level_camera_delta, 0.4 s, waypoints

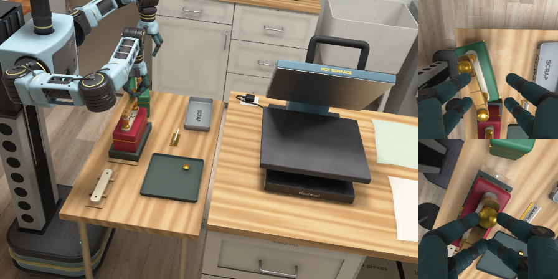R -200 878 1378, 0 100 0, 94 0 35, 18, tips 19 -17 130, 19 17 131, -19 5 127, -19 -7 127. L -182 836 1639, 0 100 0, 99 0 -13, 44, tips 19 30 131, 19 -30 131, -19 -30 131, -19 30 131. Base. Camera 1090, 5 61 79, 100 -9 0

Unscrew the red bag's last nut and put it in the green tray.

R506498504501447500485t500515494i500476489m500490495r500510495 L499499500500501500499t500500500i500500500m500500500r500501500 B500500500
